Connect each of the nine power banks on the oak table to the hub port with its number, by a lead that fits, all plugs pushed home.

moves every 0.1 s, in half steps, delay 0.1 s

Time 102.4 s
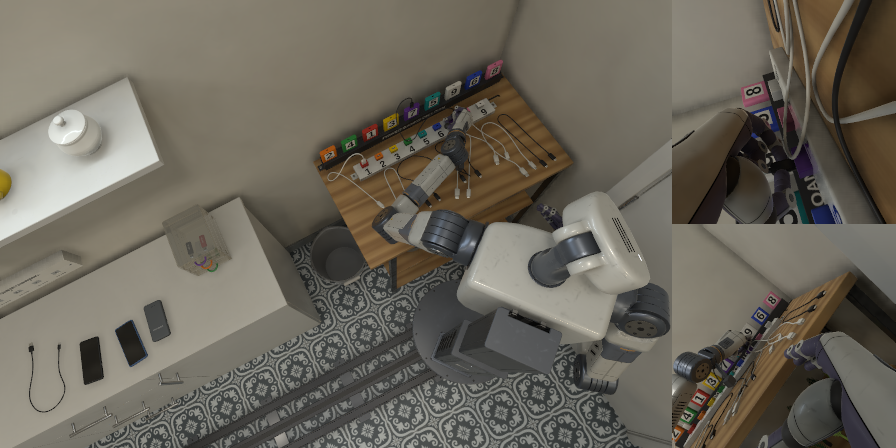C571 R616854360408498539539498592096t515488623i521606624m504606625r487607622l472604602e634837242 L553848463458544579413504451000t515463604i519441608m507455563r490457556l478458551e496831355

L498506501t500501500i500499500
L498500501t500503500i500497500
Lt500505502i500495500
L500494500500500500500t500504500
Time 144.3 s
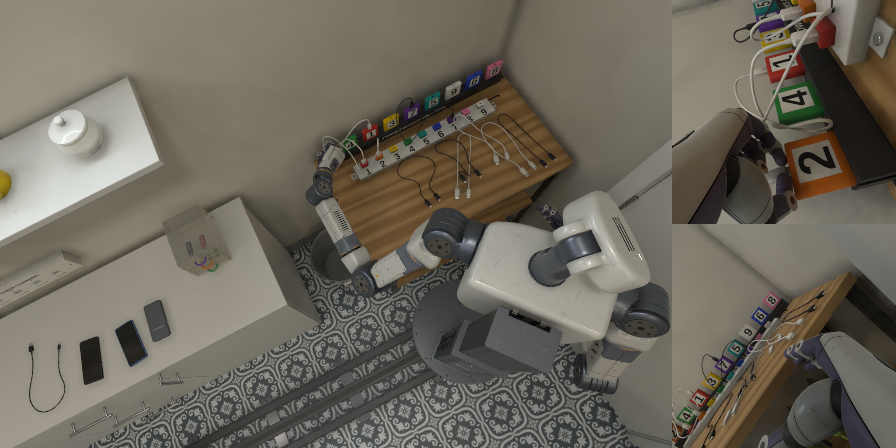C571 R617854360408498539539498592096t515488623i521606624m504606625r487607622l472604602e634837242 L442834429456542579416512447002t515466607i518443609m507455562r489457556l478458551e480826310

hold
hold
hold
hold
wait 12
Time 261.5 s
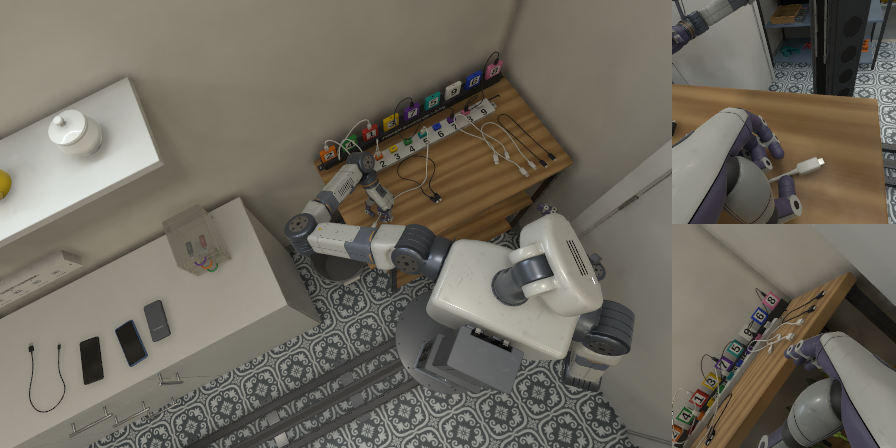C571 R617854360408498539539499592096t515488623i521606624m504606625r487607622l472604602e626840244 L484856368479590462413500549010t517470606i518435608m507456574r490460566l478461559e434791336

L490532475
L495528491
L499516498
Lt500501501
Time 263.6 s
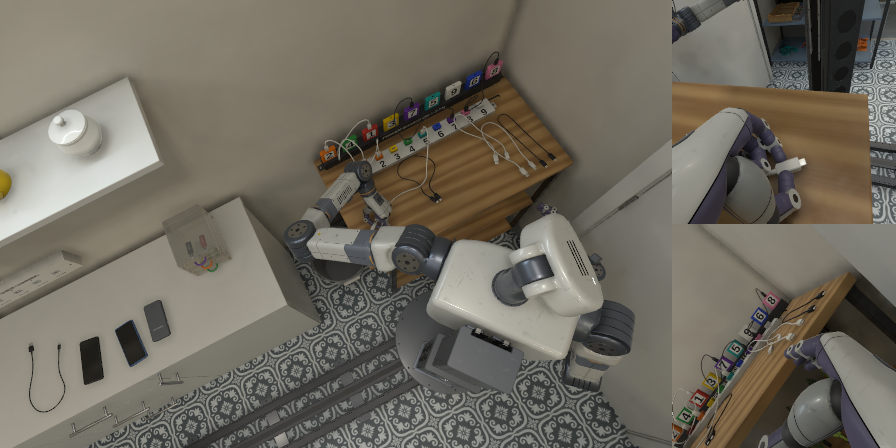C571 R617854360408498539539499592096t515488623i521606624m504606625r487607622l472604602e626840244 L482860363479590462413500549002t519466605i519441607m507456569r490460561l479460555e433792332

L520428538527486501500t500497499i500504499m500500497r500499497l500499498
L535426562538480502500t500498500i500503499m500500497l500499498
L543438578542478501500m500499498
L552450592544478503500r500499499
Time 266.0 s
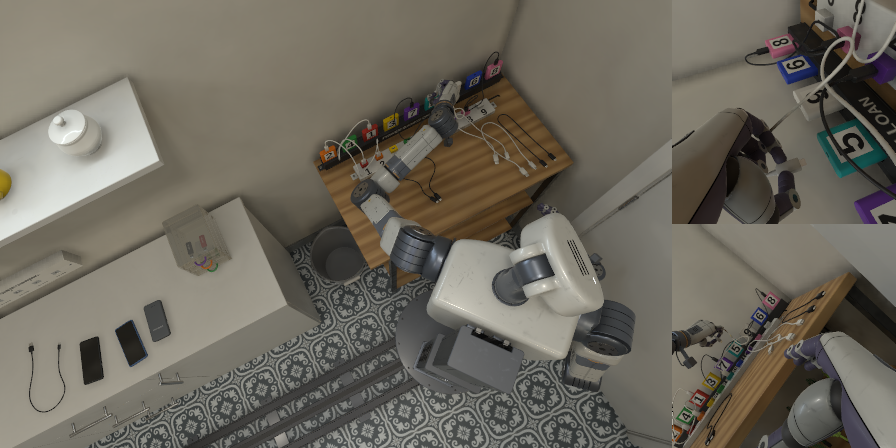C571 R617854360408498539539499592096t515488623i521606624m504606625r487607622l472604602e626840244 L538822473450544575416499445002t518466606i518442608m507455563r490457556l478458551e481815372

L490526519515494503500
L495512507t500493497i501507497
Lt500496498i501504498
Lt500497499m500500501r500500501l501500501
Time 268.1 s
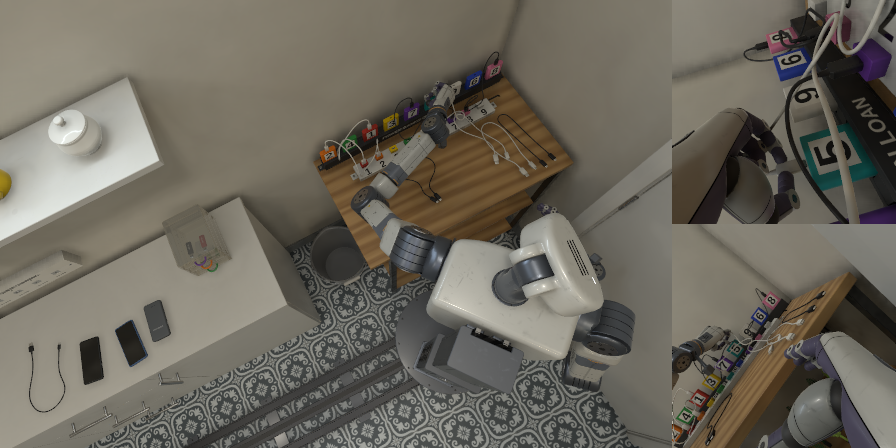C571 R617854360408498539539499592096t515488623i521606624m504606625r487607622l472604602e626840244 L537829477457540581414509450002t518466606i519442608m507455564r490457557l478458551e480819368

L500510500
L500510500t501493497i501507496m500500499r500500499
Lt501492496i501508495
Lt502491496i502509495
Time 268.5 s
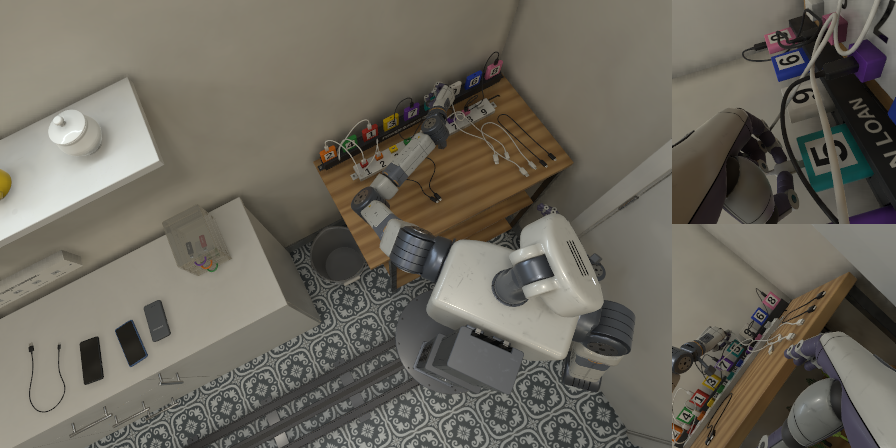C571 R617854360408498539539498592096t515488623i521606624m504606625r487607622l472604602e626840244 L537830477457540581414509450002t517465606i518442608m507455563r490457556l479458551e481819367

Lt502490495i502510494
Lt502489495i502511494
Li502512493
Lt503487493i503513492
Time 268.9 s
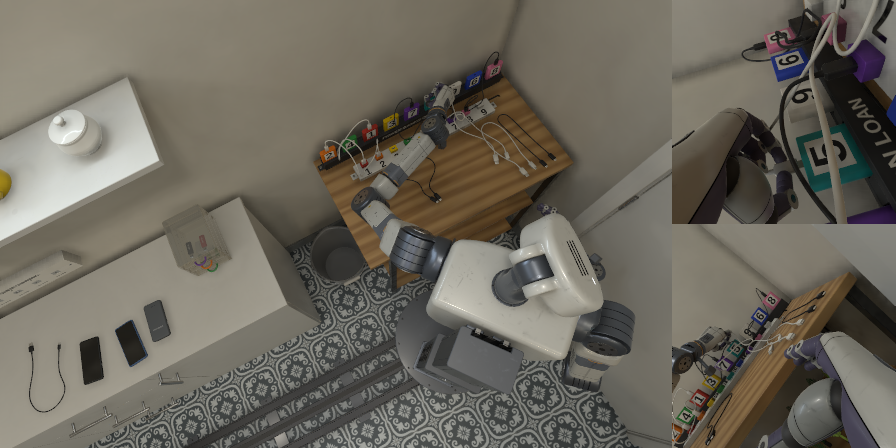C571 R617854360408498539539498592096t515488623i521606624m504606625r487607622l472604602e626840244 L537830477457540581414509450001t517465606i518442608m507455563r490457556l479458551e481819367

Lt503484491i504516490
hold
L501508502
L500512500t503483491i504517489
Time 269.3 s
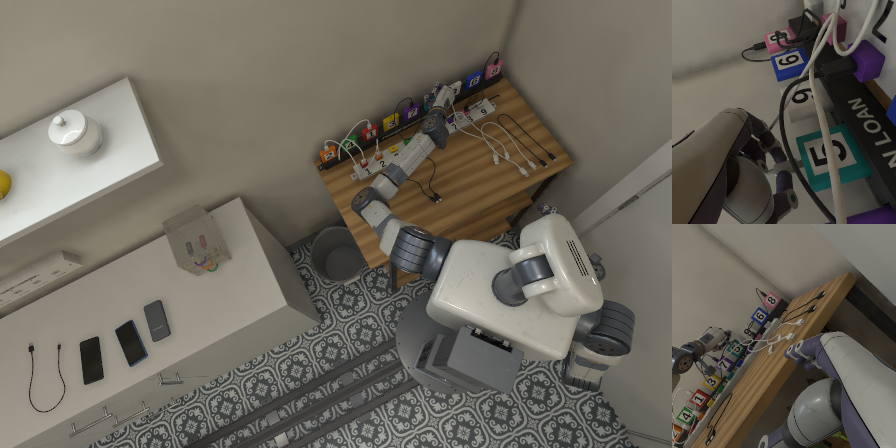C571 R617854360408498539539498592096t515488623i521606624m504606625r487607622l472604602e626840244 L537830477457540581414509450001t517465606i518442608m507455563r490457556l479458551e481819367

L498516501
L498518501
L498518501498500501500
L500516500
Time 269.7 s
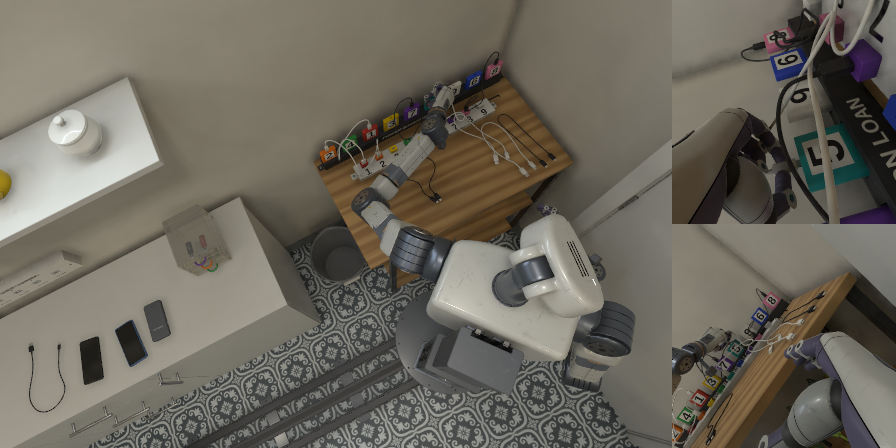C571 R617854360408498539539498592096t515488623i521606624m504606625r487607622l472604602e626840244 L536831477457540581414510450000t515464605i518442608m507455563r490457556l479458551e481819367

hold
hold
L500516500
L498520501
L497524500
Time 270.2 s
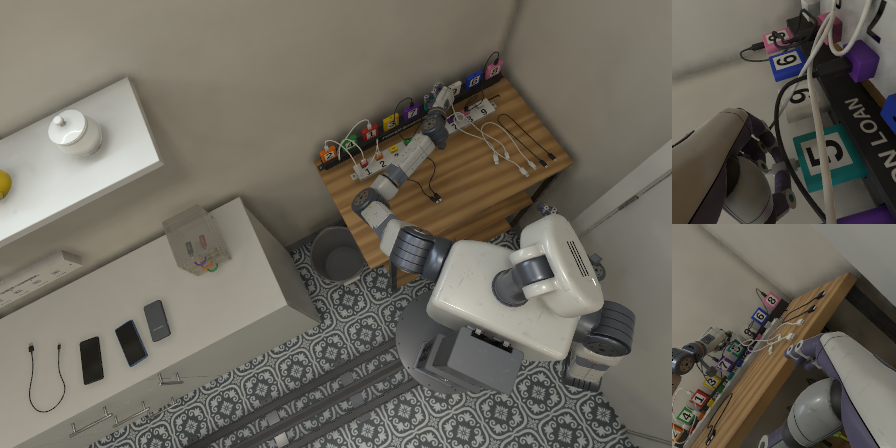C571 R617854360408498539539498592096t515488623i521606624m504606625r487607622l472604602e626840244 L536831477457539581414509450000t515464605i518442609m507455563r490457556l479458551e481820367

L497526500
L497528500
L496528501
hold
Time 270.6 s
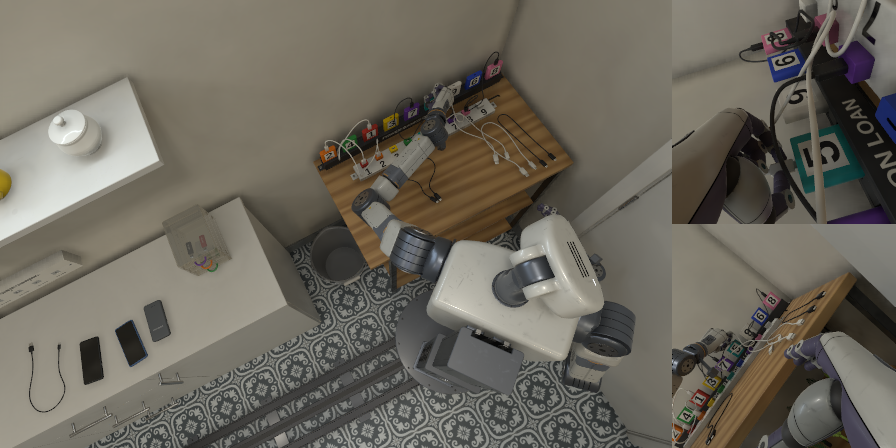C571 R617854360408498539539498592096t515488623i521606624m504606625r487607622l472604602e626840244 L536832477457539581414510450000t514463605i518442609m507455563r490457556l479458551e481820366

hold
L497520500
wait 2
L497516500t505487493i503515490m500500501
L498510501t504495498i501507495m500501505r500501504l500501501
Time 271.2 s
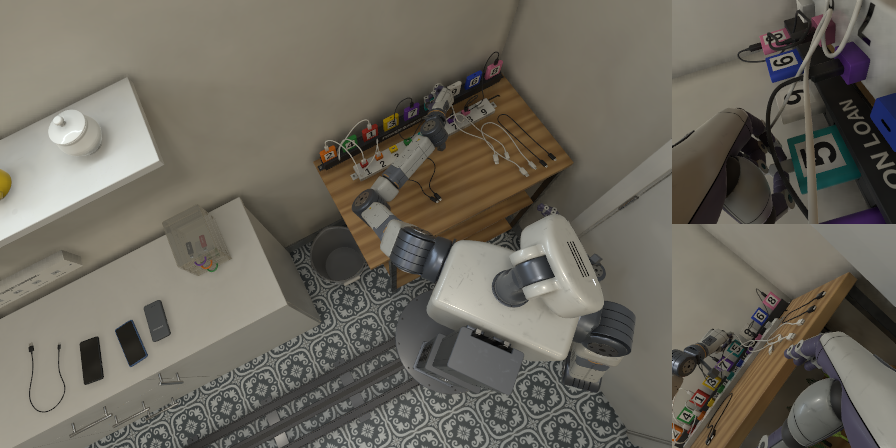C571 R617854360408498539539498592096t515488623i521606624m504606625r487607622l472604602e626840244 L536833477457539581414510450000t514463605i518441609m507455563r490457556l479458551e481820366

L498506501t504505502i500496498m500501506l501502506
L498502501t503509502i499493499m500502508r500502508l500502505
L500498500t502510502i499492500m499500507
L503492497499500498500i499494501l500500502
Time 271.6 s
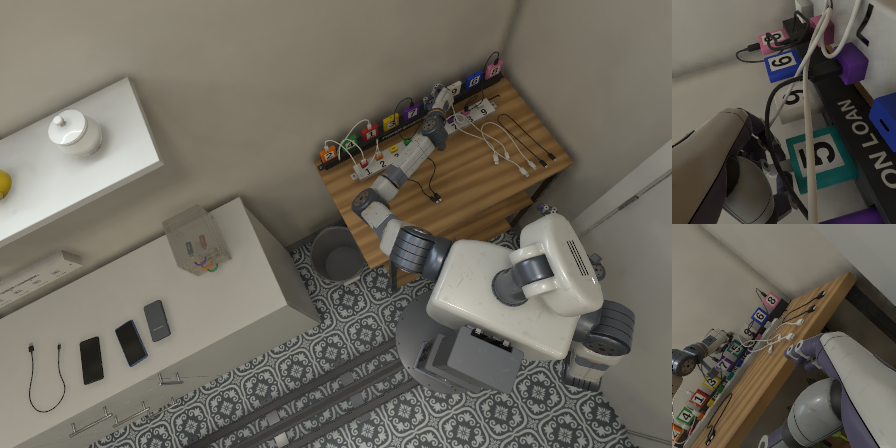C571 R617854360408498539539498592096t515488623i521606624m504606625r487607622l472604602e626840244 L536833477457540581414509449005t517467606i518438607m507457569r490458561l479460555e481820366

L510484481489500493500t500502500i500498501r500500502
L521474465480502488500m500500501r500500502l500500502
L535466445468506480500i500501500l500500502
L550468431460512473500
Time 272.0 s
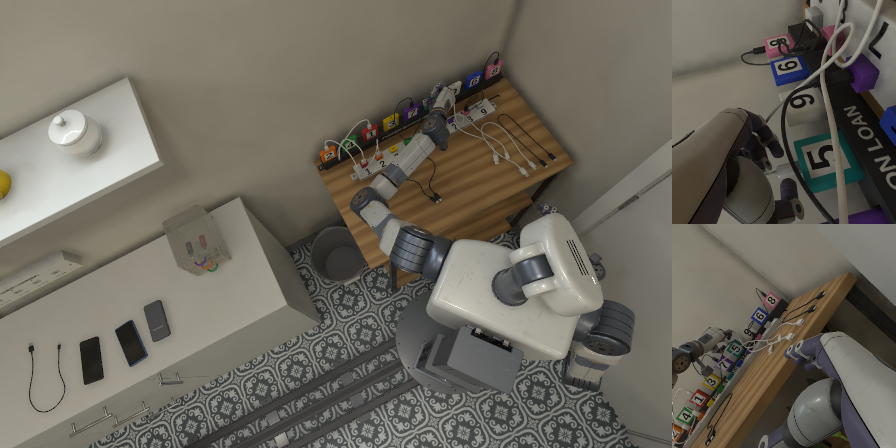C571 R617854360408498539539499592096t515488623i521606624m504606625r487607622l472604602e626840244 L538830474459547578414509449013t518473607i518433608m506457574r490459565l478460558e479819367

L569482423458522470500
L583500422458530470500t500499500
L595514423458536470500
L596520424458536470500
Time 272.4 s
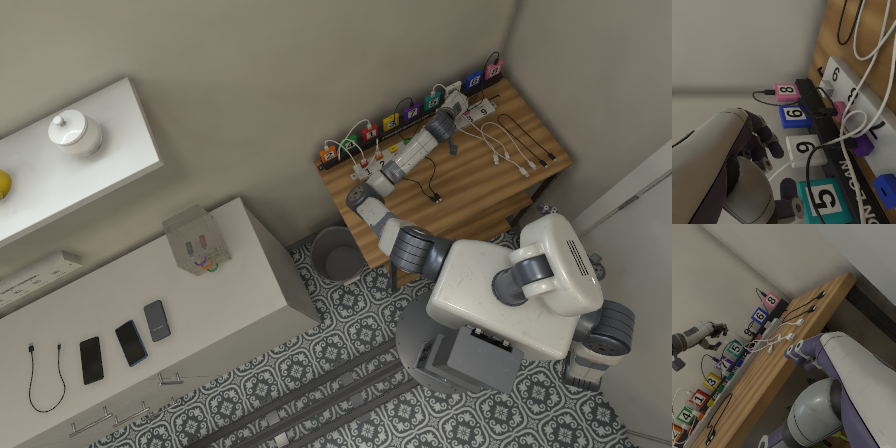C571 R617854360408498539539498592096t515488623i521606624m504606625r487607622l472604602e626840244 L551828459479572566410512458013t518473607i517434608m506457574r490459566l478461559e477815369

L597522426456530474500
L600524426454522478500
L602522429452510485500
L602524429451500491500
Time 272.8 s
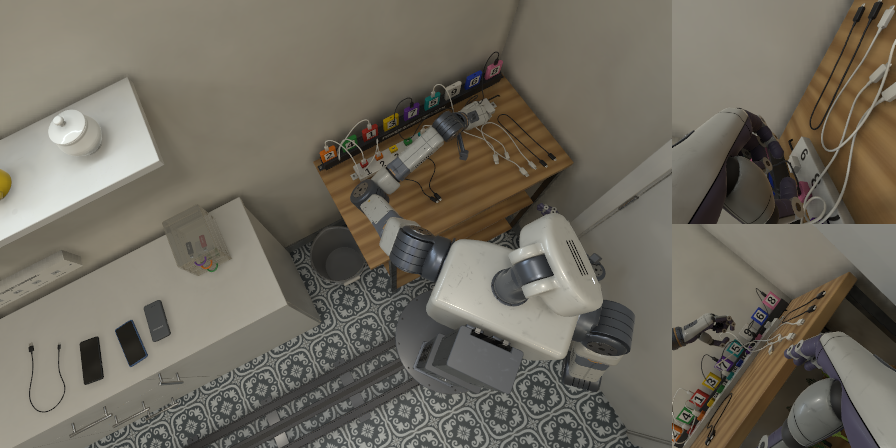C571 R617854360408498539539498592096t515488623i521606624m504606625r487607622l472604602e626840244 L571832443505590543406518472012t518472607i517434608m506457574r490459566l478461559e482815372

L604522428449488495500
L602524429448480496500
L601528431447474495500
L593538434446474490500
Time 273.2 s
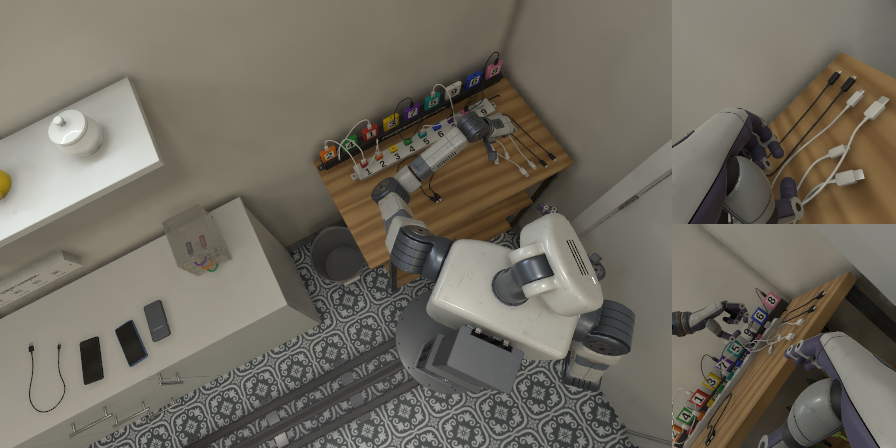C571 R617854360408498539539499592096t515488623i521606624m504606625r487607622l472604602e626840244 L591837428508599511408512462012t518472607i517434608m506457574r490459566l478461559e499819374

L576556448446480487500
L555572463449486482500
L529574482459492482500
L509562492472496484500
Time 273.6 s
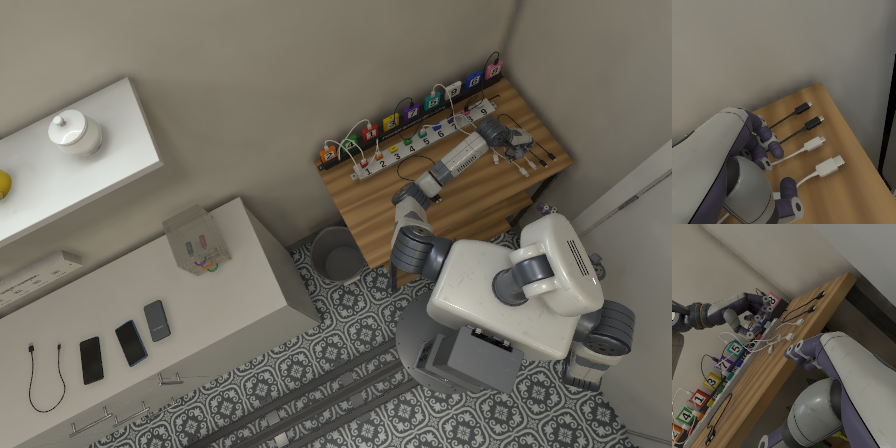C571 R617854360408498539539498592096t515488623i521606624m504606625r487607622l472604602e626840244 L608847416516596476415501447012t518472607i517434608m506457574r490459566l478461559e514823370

L500536500484500490500
hold
hold
hold
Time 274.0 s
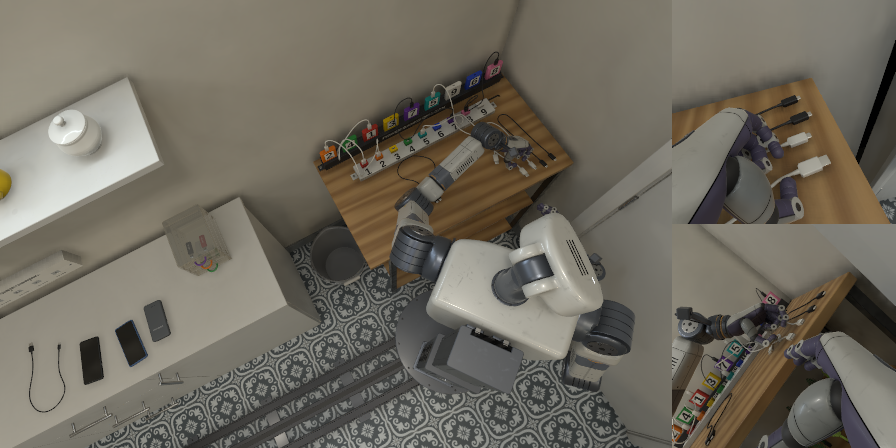C571 R617854360408498539539499592096t515488623i521606624m504606625r487607622l472604602e626840244 L609855414524590463416500446012t518472607i517434608m506457574r490459566l478461559e515825367

L510508484
L517518468500498500500
L514522463
L503518475
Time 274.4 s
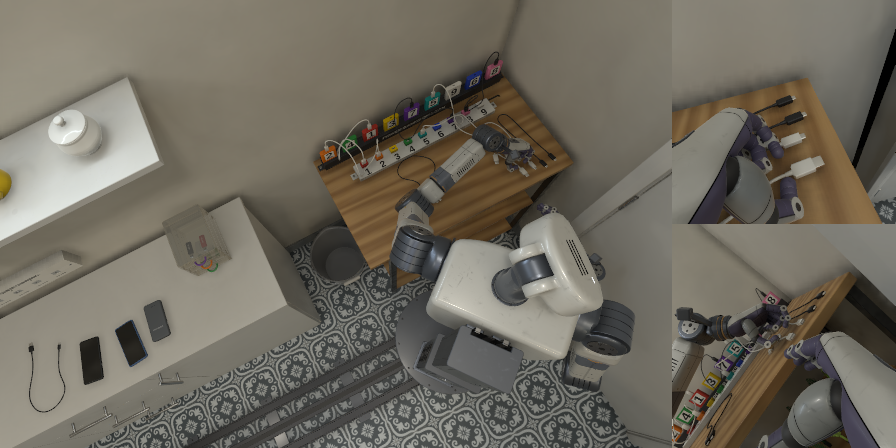C571 R617854360408498539539499592096t515488623i521606624m504606625r487607622l472604602e626840244 L611857412524590463416500445012t518472607i517434608m506457574r490459566l478461559e516827366

L494518487
L492520494
L495514497
L497508500
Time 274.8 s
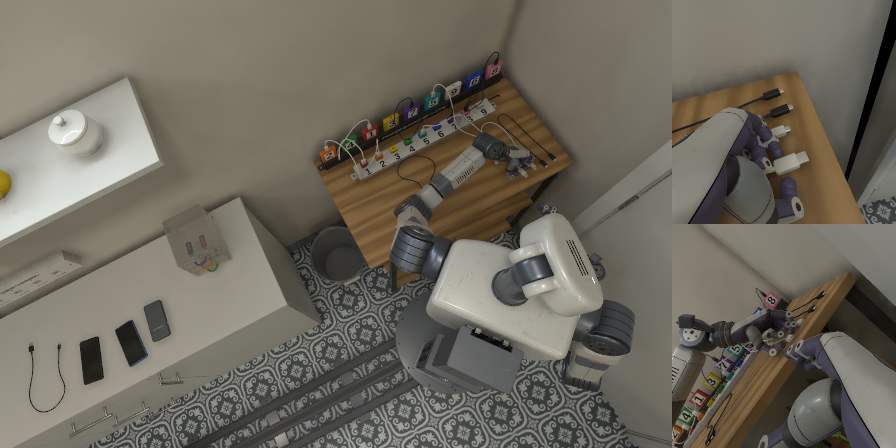C571 R617854360408498539539499592096t515488623i521606624m504606625r487607622l472604602e626840244 L610861408524590464417500445012t518472607i517434608m506457574r490459566l478461559e514829363

Lt499501500
hold
hold
Lt499496500i500505500
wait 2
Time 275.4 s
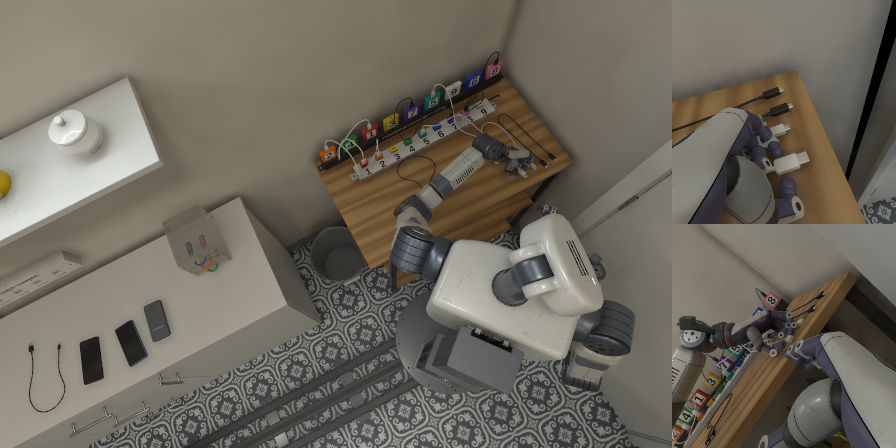C571 R617854360408498539539498592096t515488623i521606624m504606625r487607622l472604602e626840244 L610861408525590464416501445011t518472606i517434608m506457574r490459566l478461559e514829363

Li501505500
hold
Lt500502501i501505501
Lt500501500i500501499
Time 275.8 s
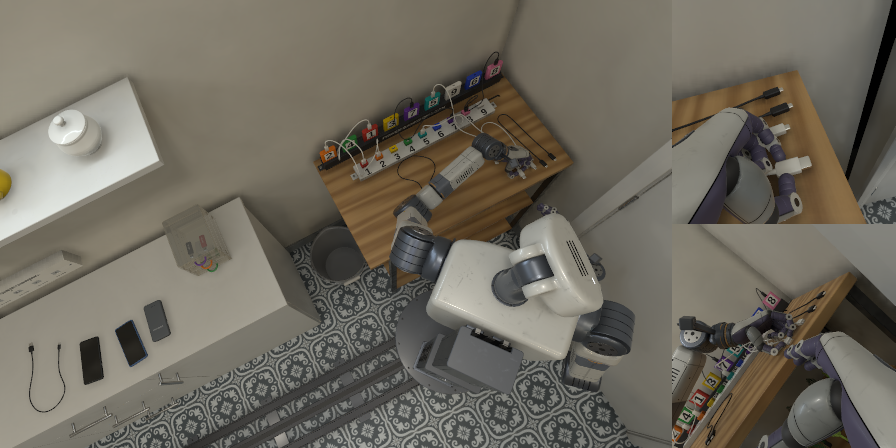C571 R617854360408498539539498592096t515488623i521606624m504606625r487607622l472604602e626840244 L610861408525590464416501445005t518468606i518440608m506457574r490459566l478461559e514829363

Lt500497499i500503498m500500498r500500498l501500499
Lt500493497i500505496m500500497r500500497l501500497
L499506498m500500497
Lt500493498i501507498m500500497r500500497
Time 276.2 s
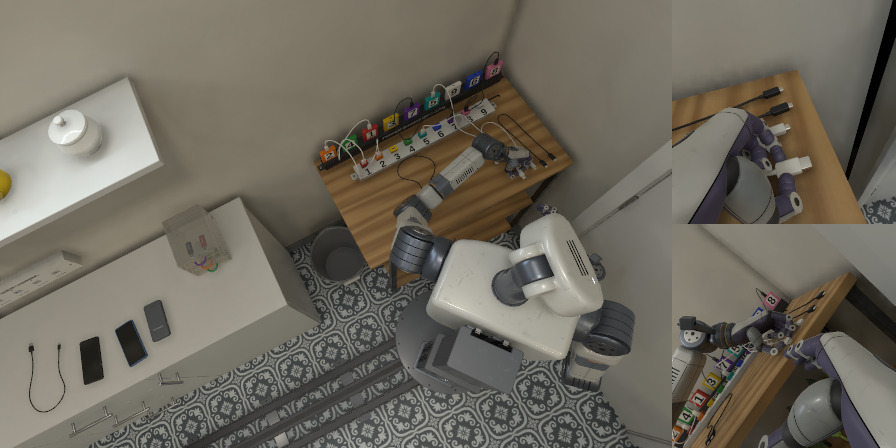C571 R617854360408498539539498592096t515488623i521606624m504606625r487607622l472604602e626840244 L610861408524590464416501445004t518468605i518441607m506457572r490459565l479460558e514829363

Lm500500497r500500497l500500498
L497492500501500502500m500500497l500499498
L494468502503500503500i501507497m500500497r500500497l500499498
L479438506513502507500t500495498i501506497m500500497r500500497l500499498
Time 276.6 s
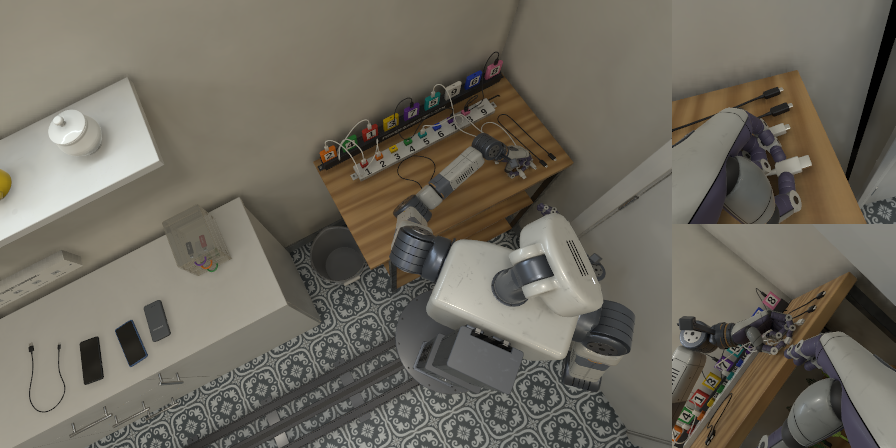C571 R617854360408498539539498592096t515488623i521606624m504606625r487607622l472604602e626840244 L610861408524590464416500445003t518467606i518441608m506457569r490460561l479460555e514829363

L453418515529510513500t500497499i501504498m500500497l500499498
L423424519544520516500t500496498m500500497r500499497l500499498
L395442523554530513500i501505497m500499498l500499498
L379464526559536506500t500495497i501506497m500499498
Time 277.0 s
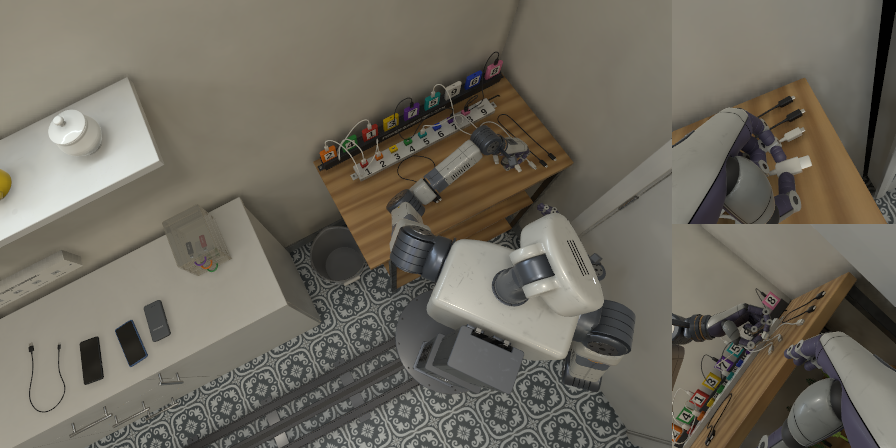C571 R617854360408498539539499592096t515488623i521606624m504606625r487607622l472604602e626840244 L602847411516597479413504450003t518467606i518441608m506457565r490459558l478459552e506826367

L369476527560538500500t500494497i501507496m500499499r499499499
L369480527560532500500m500499499
L368480528558520502500r499499499e360468452
L368482528556504506500r500499499e374468440
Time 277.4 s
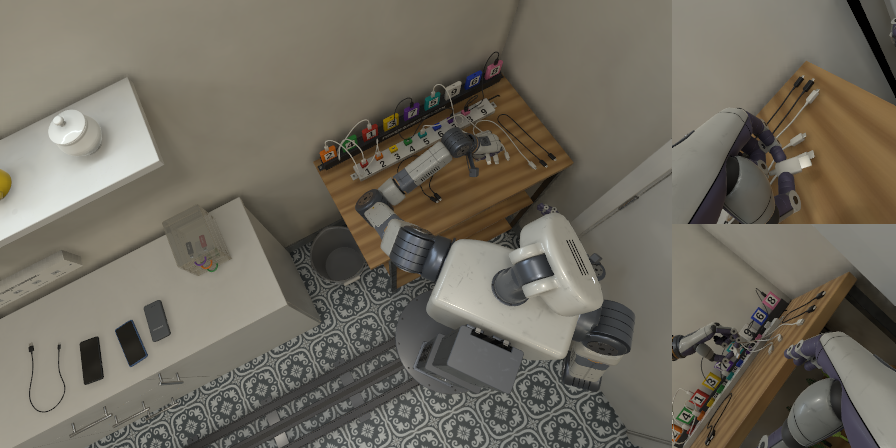C571 R617854360408498539539499592096t515488623i521606624m504606625r487607622l472604602e626840244 L580842417513598512405515473004t518467606i518441608m506456563r490458557l478458551e480821365

L371484528553486511500e393472432
L375484530549470519500e420482431
L378484530546456527500e456504433
L379484532543448534500e485522437
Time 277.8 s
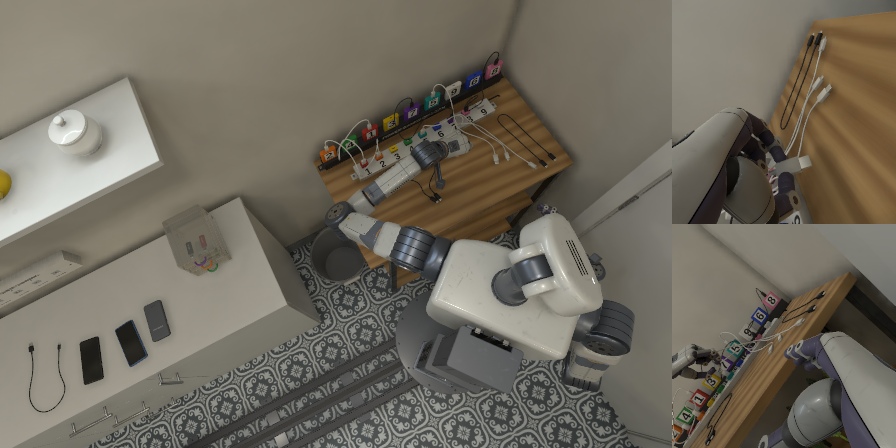C571 R617854360408498539539498592096t515488623i521606624m504606625r487607622l472604602e626840244 L551837425504586551404518478004t518467606i518441608m506455563r490457556l478458551e458815352

L379486535543444540500
L385498542543450543500
L398518552543460540500
L420536557541474534500
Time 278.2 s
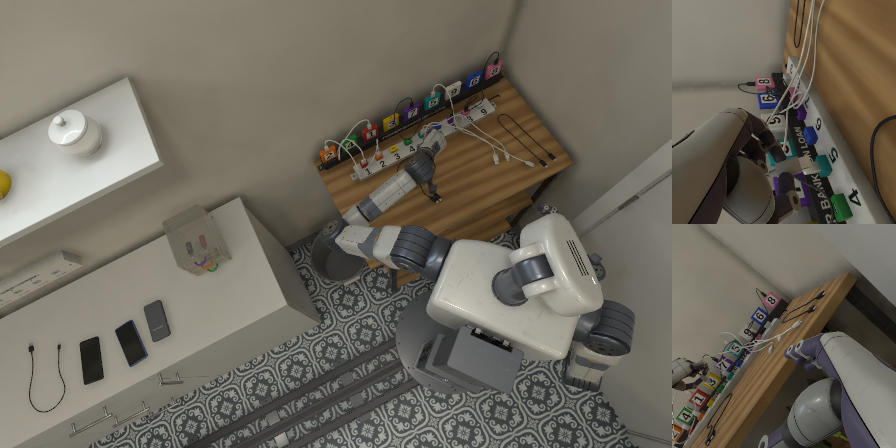C571 R617854360408498539539498592096t515488623i521606624m504606625r487607622l472604602e626840244 L526834432465564569413506450004t518467606i518441608m506455563r490457556l478458551e456820341

L449544552534488526500
L475538536522496518500
L491522518
Lt500495498i501506497
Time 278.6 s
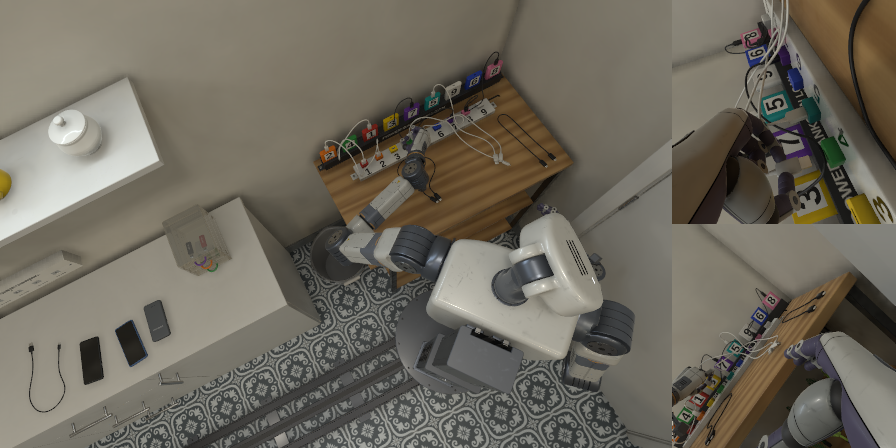C571 R617854360408498539539499592096t515488623i521606624m504606625r487607622l472604602e626840244 L513840442447539576419503442004t518467606i518441608m506455563r490457556l478458551e460825335

Lt500497499i501504498
Lt500498499i500503498m500500501
Lr500500501l501501501
L502504499501502494500m500500502
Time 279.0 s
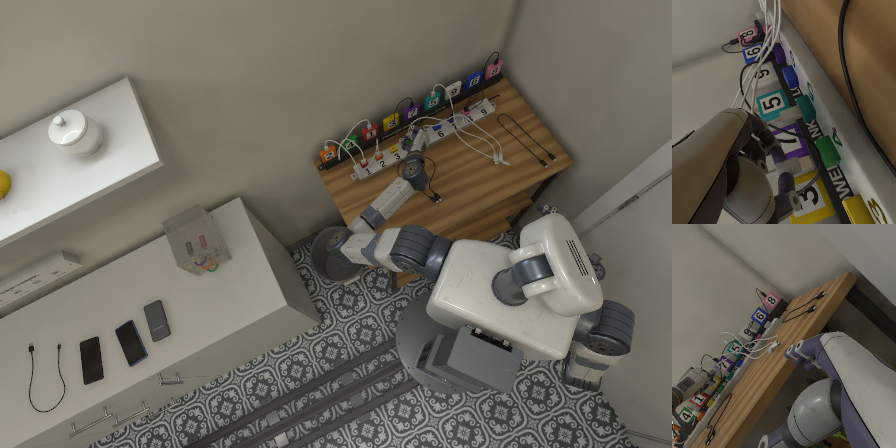C571 R617854360408498539539499592096t515488623i521606624m504606625r487607622l472604602e626840244 L513840443447537576419503442004t518467606i518441608m506455563r490457556l478458551e461825335

L503508497501506489500i501503498
L502514499501508489500
L497516503
L493512511
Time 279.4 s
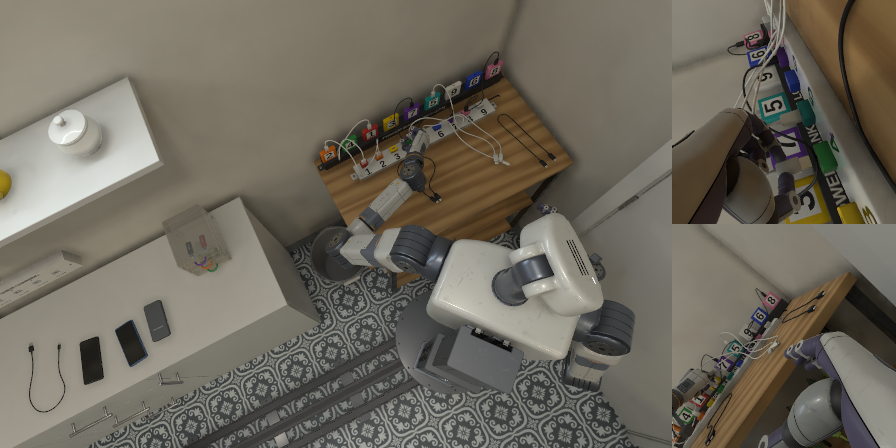C571 R617854360408498539539499592096t515488623i521606624m504606625r487607622l472604602e626840244 L514842442451540578417507444005t518467606i518440608m506455565r490458557l479459552e460825333

L493506516
L496498508
L504496492
L507496487
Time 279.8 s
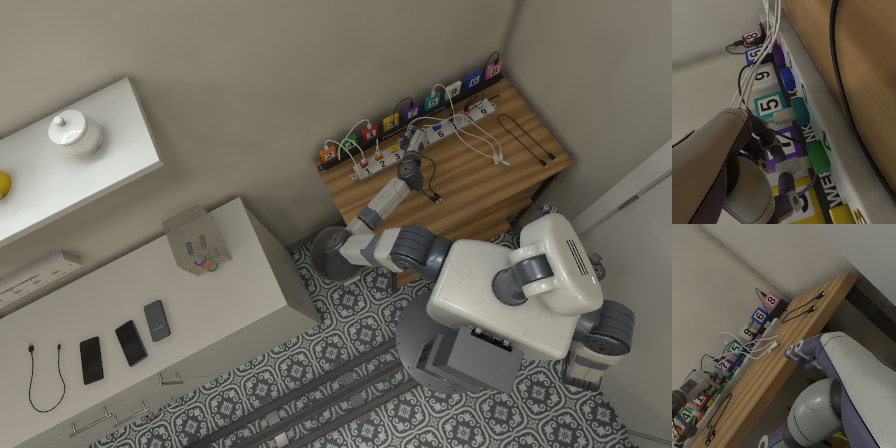C571 R617854360408498539539499592096t515488623i521606624m504606625r487607622l472604602e626840244 L513843445452540578417508445005t518467606i519440608m506455565r490458557l479459552e460825334

hold
L502500499
hold
hold
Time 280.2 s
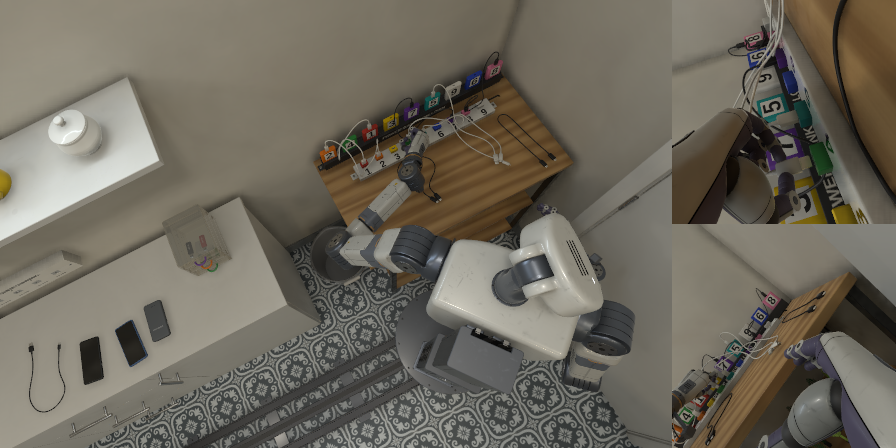C571 R617854360408498539539498592096t515488623i521606624m504606625r487607622l472604602e626840244 L514843443452540578417508445005t518467606i519440608m506455565r490458557l479459552e460825333

L499500498
L499502498
hold
hold
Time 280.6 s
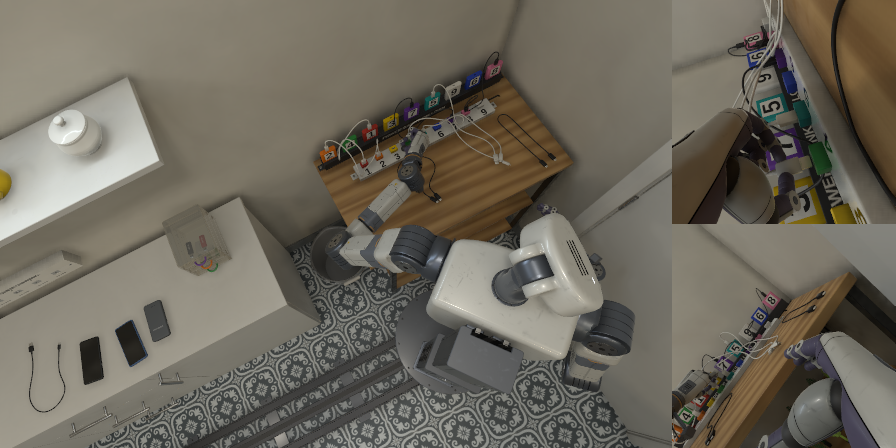C571 R617854360408498539539498592096t515488623i521606624m504606625r487607622l472604602e626840244 L513843443452540578417508445005t518467606i519440608m506455565r490458557l479459552e460825333

hold
Lt501497498i500504499m500501500r500500501l500500501
Lt501496497i500505498m500500499r499500500l500499500
L502504499t501495497i501506498r500500499
L502506499t500495498l500499499
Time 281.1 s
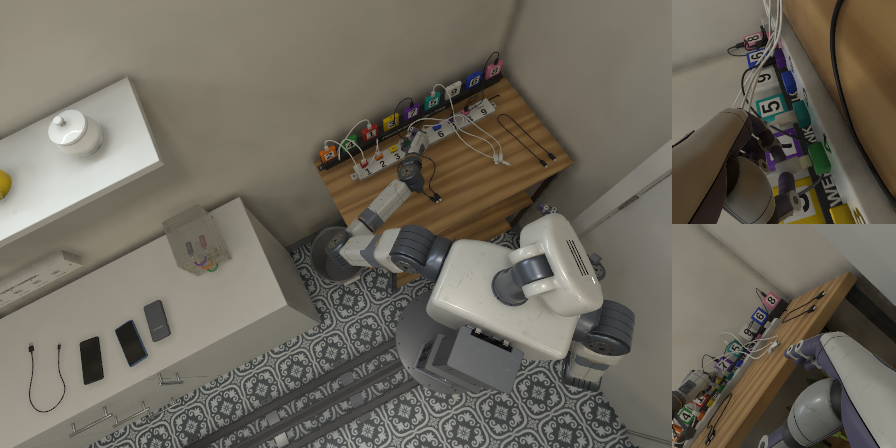C571 R617854360408498539539499592096t515488623i521606624m504606625r487607622l472604602e626840244 L513843443452540578417508445004t518467606i518440608m506455565r490458558l478459552e460825333

L500508500m500500499r500499499l500500499
L500510500i501507497r500499499
Lt501494497i501508496
L500508500t502492497i502509496
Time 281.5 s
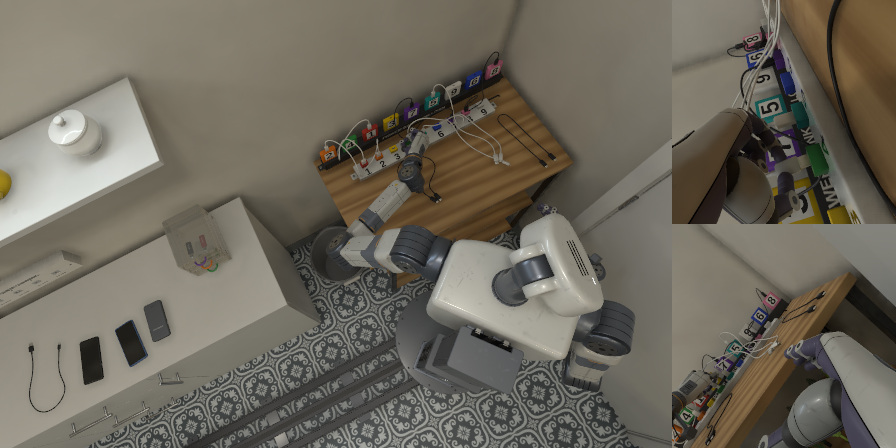C571 R617854360408498539539498592096t515488623i521606624m504606625r487607622l472604602e626840244 L514844443452540578417508445004t517466606i518440608m506455563r490457556l478458551e460826332

Lt502491496i502510495
Lt502490495i502511494
Lt503489495i502512493
L498502501500498503500
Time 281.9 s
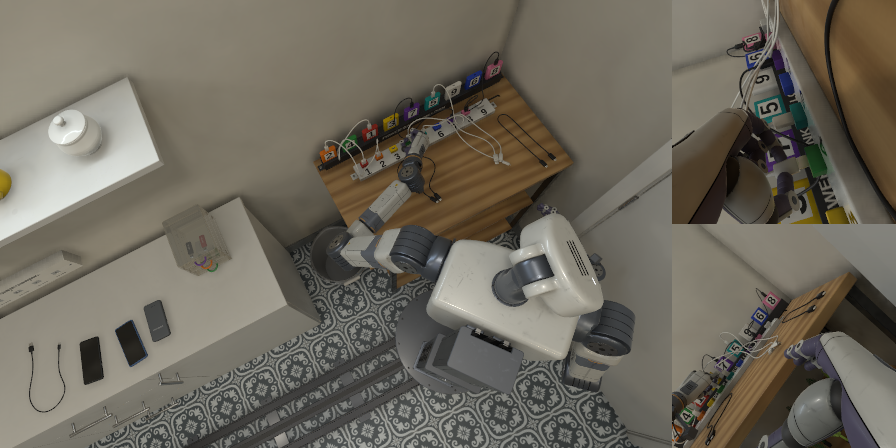C571 R617854360408498539539498592096t515488623i521606624m504606625r487607622l472604602e626840244 L514844443452540578417508445004t517466606i518441609m506455563r490457556l478458551e460826332

L498498501501494507500
L498496501501494507500
L500498500501496504500
Lt501491495i500511494m500500499
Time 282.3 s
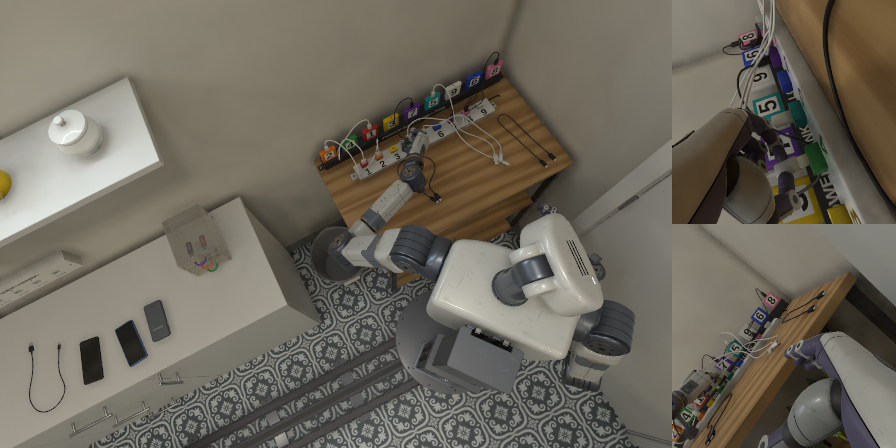C571 R617854360408498539539499592096t515488623i521606624m504606625r487607622l472604602e626840244 L513844443449538577418505443004t518466606i520441609m506455563r490457556l478458551e461827333

Lt501494497i500507496
Lt501495498i500505497
hold
hold
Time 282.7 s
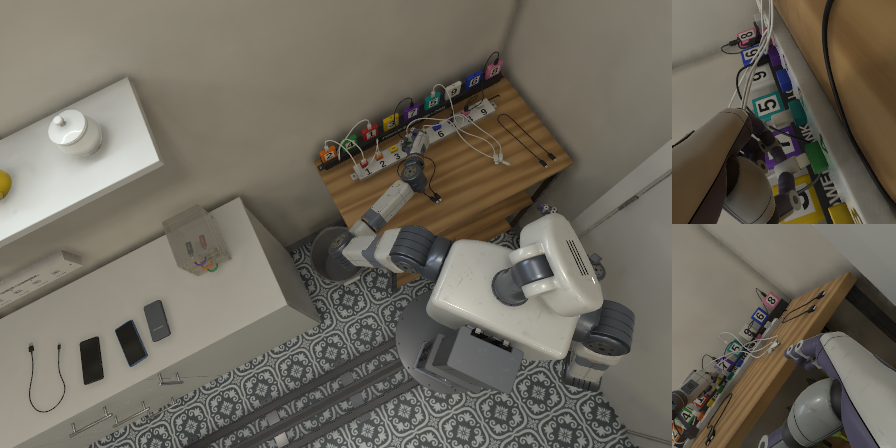C571 R617854360408498539539498592096t515488623i521606624m504606625r487607622l472604602e626840244 L513844443448537577418505442004t518467606i518441608m506455562r490457556l478458551e462827333

hold
hold
L500500500501494504500
L501500502504490507500
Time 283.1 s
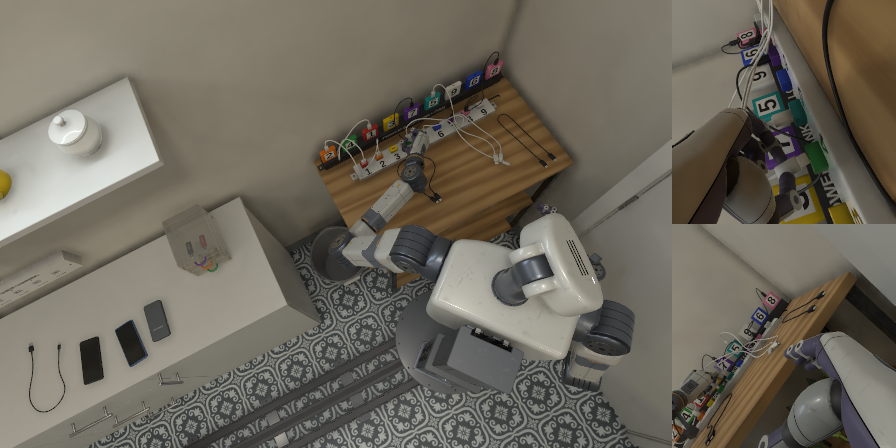C571 R617854360408498539539499592096t515488623i521606624m504606625r487607622l472604602e626840244 L513844443448537577418505442004t519467607i519442608m506455562r490457556l478458551e462827333

L503500500504486512500
L503500500504486512500
L501500502504484512500
L501502502506484511500
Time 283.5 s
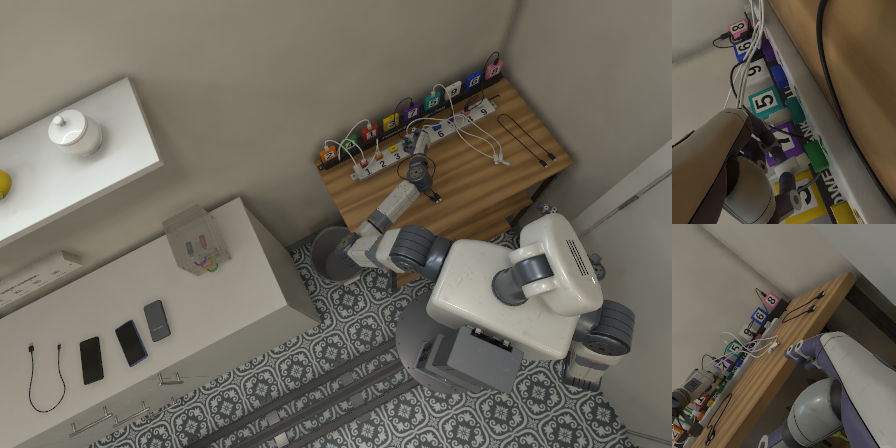C571 R617854360408498539539499592096t515488623i521606624m504606625r487607622l472604602e626840244 L513843443440532573423501436004t519467607i519442608m506455562r490457556l478458551e467831333

L501500502506484511500
L503500500503486510500
L501500502503486510500
L501500502505488509500
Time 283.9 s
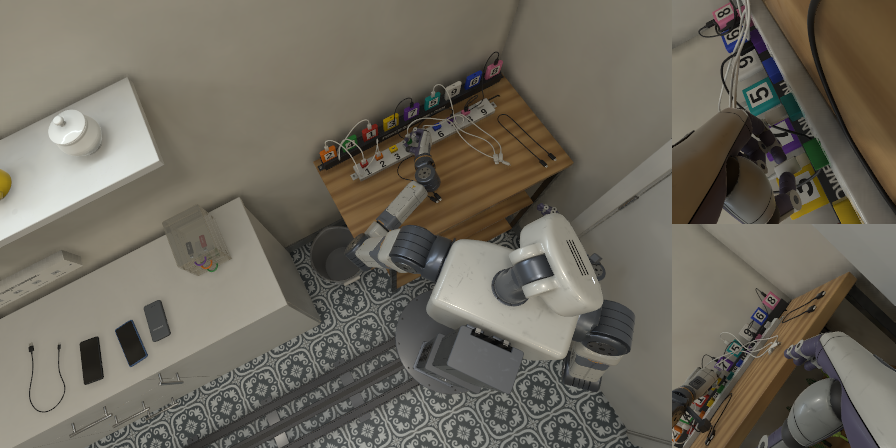C571 R617854360408498539539499592096t515488623i521606624m504606625r487607622l472604602e626840244 L513843443431525568430499429004t519467607i519442608m506455562r490457556l478458551e475834333

L500500500502492506500
hold
L500500500500498500500
hold
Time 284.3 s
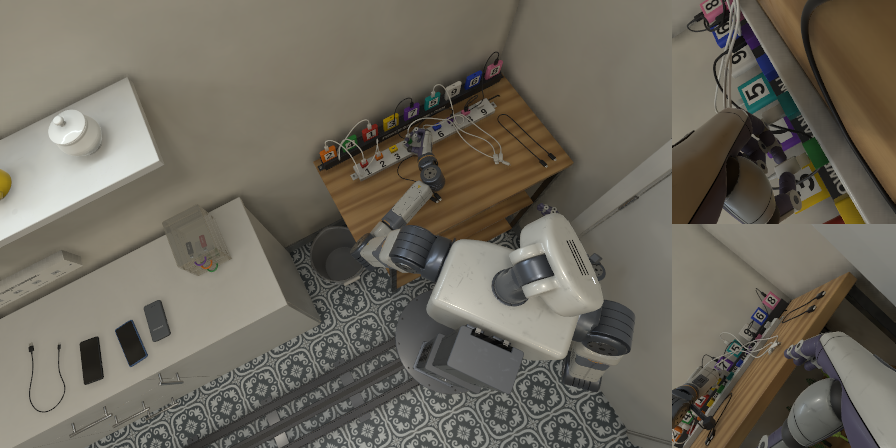C571 R617854360408498539539499592096t515488623i521606624m504606625r487607622l472604602e626840244 L513843443425520563435496424004t519467607i518442608m506455562r490457556l478458551e478836334

hold
hold
L500500500498496501500
L500502500498492501500
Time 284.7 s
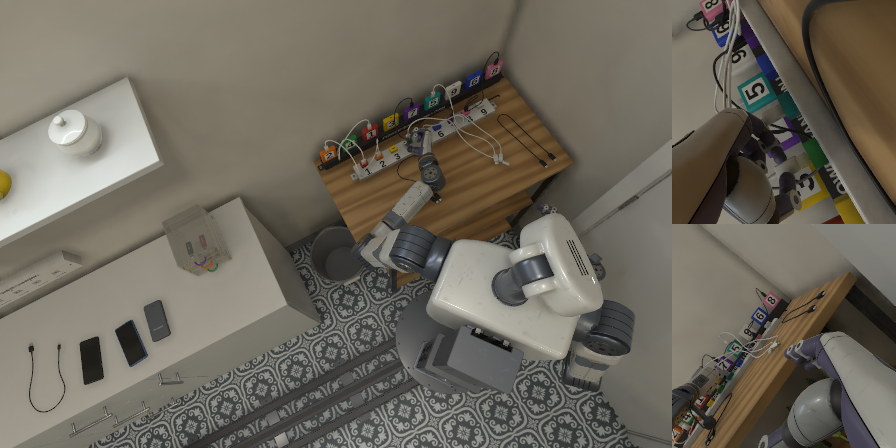C571 R617854360408498539539499592096t515488623i521606624m504606625r487607622l472604602e626840244 L513843443425520563435497424004t519467607i518442608m506455562r490457556l478458551e479836334

hold
L501506502
L501510502t501493496i501505498
L500512500t501491495i501506498
